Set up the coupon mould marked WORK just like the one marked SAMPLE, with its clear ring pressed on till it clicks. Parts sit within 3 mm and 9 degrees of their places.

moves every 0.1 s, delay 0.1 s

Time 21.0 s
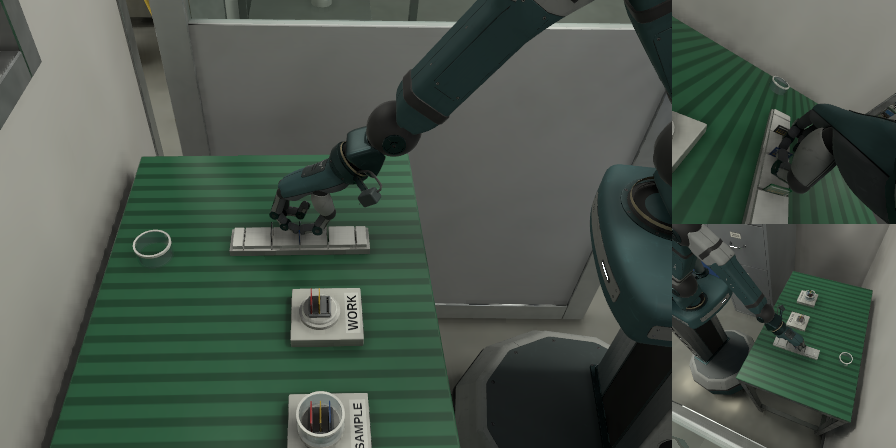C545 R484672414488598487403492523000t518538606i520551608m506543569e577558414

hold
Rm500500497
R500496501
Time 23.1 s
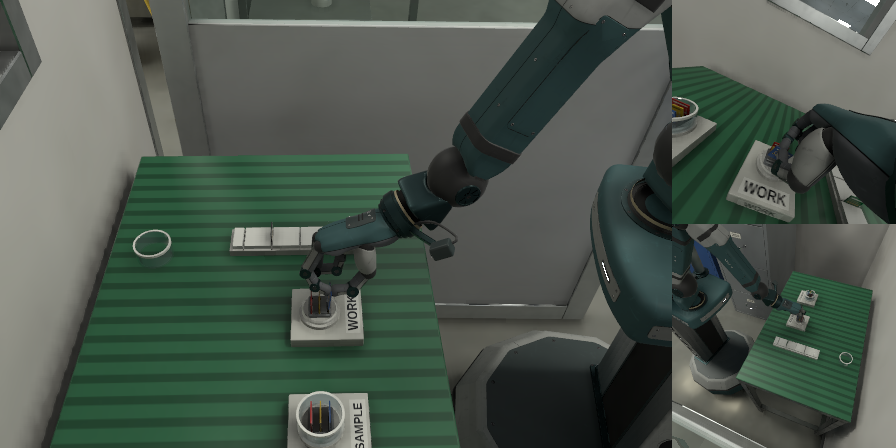C545 R496664376475592470403477511000t518538606i520551608m506544563e588552404

R500505500499501500500
R500505501
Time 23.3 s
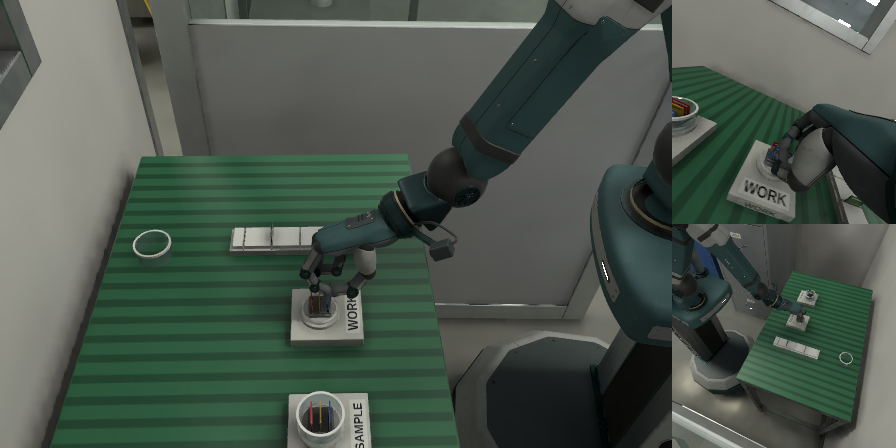C545 R496665376475592470403477511000t518538606i520551608m506544563e587552404

R500504501
R500503502
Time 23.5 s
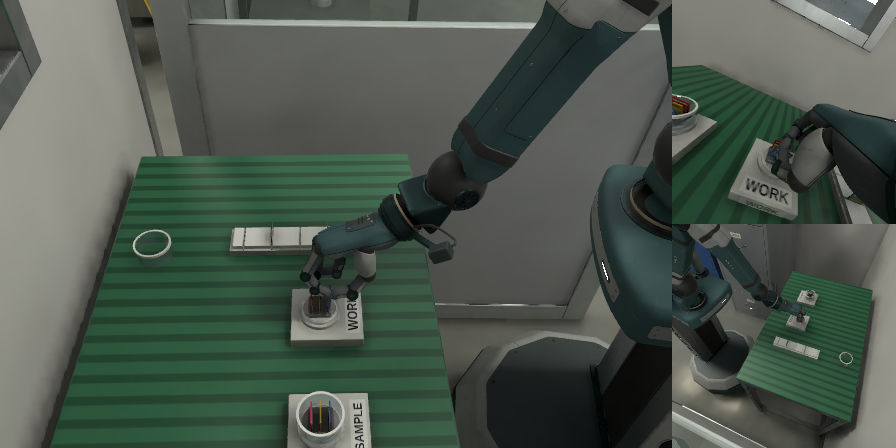C545 R496666376474592469403477512000t518538606i520551608m506544563e586553404

R500502503
R500501503
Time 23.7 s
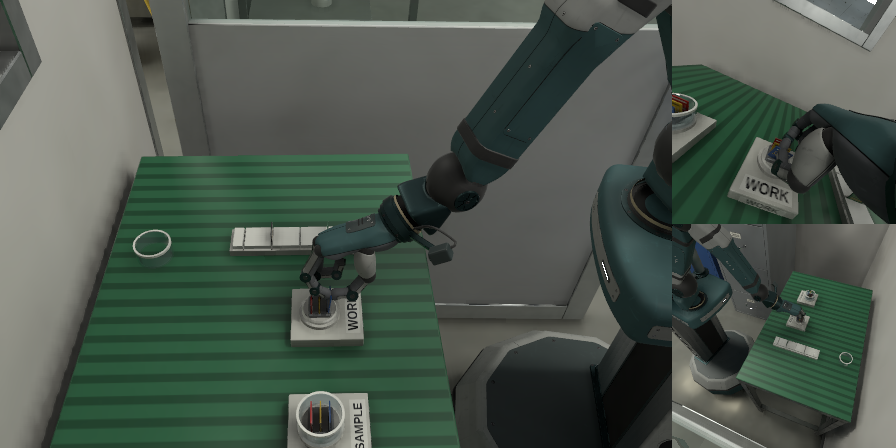C545 R496666377474592469403477512000t518538606i520551608m506544563e586553404

R500501501
R500501500500500500500
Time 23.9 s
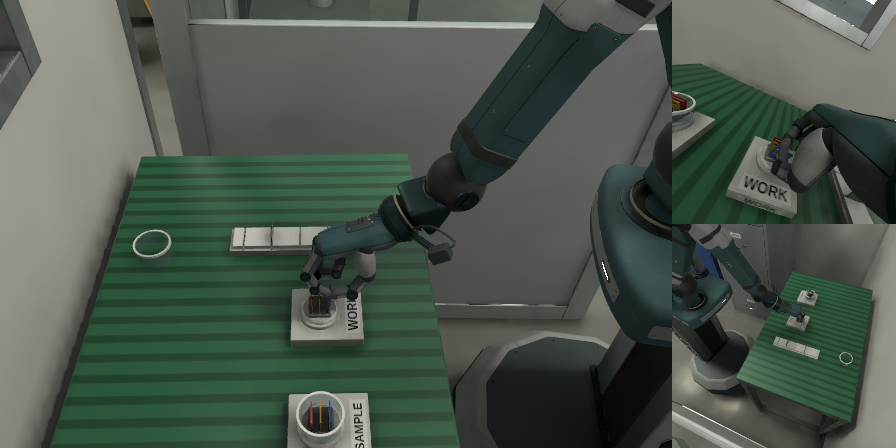C545 R496667377474592469403477512000t518538606i520551608m506544563e586553404

hold
hold
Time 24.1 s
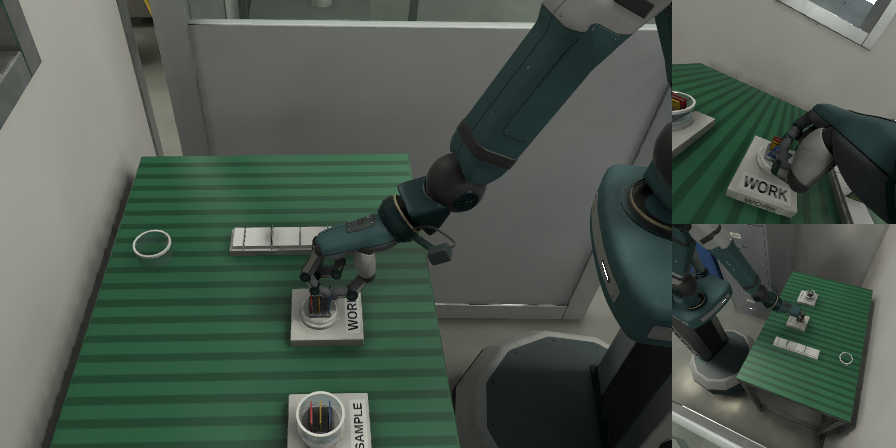C545 R496667377474592469403477512000t518538606i520551608m506544563e585553404

Rt500502499i500498499
Rt500499500i500499500
